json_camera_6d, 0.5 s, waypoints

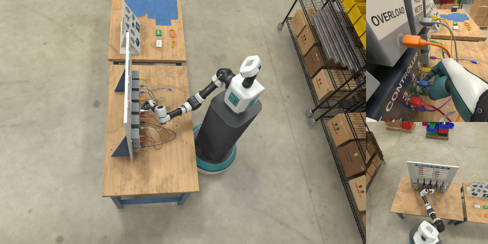R -312 -115 2062, -72 31 62, -1 -90 44, 1, tips 13 36 123, 16 59 125, 7 44 63, -10 43 56, -22 42 51. Base. Camera 1968, 12 -45 -88
{"arm": {"position": [-0.312, -0.115, 2.062], "rotation": [-0.695, -0.316, -0.646, -0.005, -0.896, 0.444], "gripper": 0.001, "thumb": [0.013, 0.036, 0.123], "index": [0.016, 0.059, 0.125], "middle": [0.007, 0.044, 0.063], "ring": [-0.010, 0.043, 0.056], "little": [-0.022, 0.042, 0.051]}, "base": [0.000, 0.000, 0.000]}

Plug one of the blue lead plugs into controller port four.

{"arm": {"position": [-0.324, -0.110, 2.058], "rotation": [-0.693, -0.315, -0.648, -0.010, -0.895, 0.446], "gripper": 0.000, "thumb": [0.019, 0.069, 0.107], "index": [0.023, 0.025, 0.107], "middle": [0.007, 0.045, 0.063], "ring": [-0.010, 0.043, 0.056], "little": [-0.022, 0.042, 0.051]}, "base": [0.000, 0.000, 0.000]}
